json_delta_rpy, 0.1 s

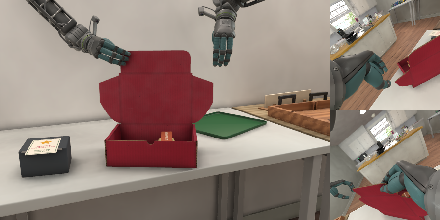R -26 -126 1108, -31 87 -38, 94 34 2, 0, tips 15 38 125, 21 53 126, 4 54 126, -13 54 122. L -122 145 1085, 5 -9 -99, -95 -31 -2, 30, tips 15 -25 124, 21 -69 126, 4 -69 125, -12 -70 122. Base. Camera 806 370 1145, -89 -39 -22, -40 92 -1

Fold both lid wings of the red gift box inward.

{"right": {"position": {"x": 3.6, "y": 1.2, "z": -0.1}, "rotation": {"roll": -1.0, "pitch": 2.3, "yaw": 0.0}, "thumb": {"thumb_x": 0.9, "thumb_y": 9.9, "thumb_z": -3.6}, "index": {"index_x": -0.8, "index_y": -5.6, "index_z": -2.4}, "middle": {"middle_x": 0.0, "middle_y": -2.4, "middle_z": -1.6}, "ring": {"ring_x": -0.1, "ring_y": 2.7, "ring_z": -0.7}}}
